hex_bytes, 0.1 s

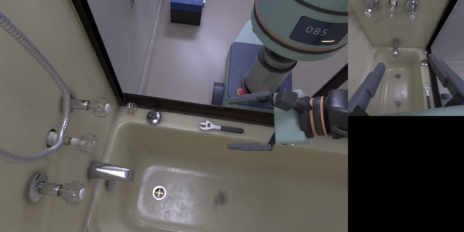R 119 464 187, -79 60 16, 4 -20 98, 80. Camera 1373, 0 92 40, 100 0 0

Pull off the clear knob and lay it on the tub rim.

8718059087F1823779000
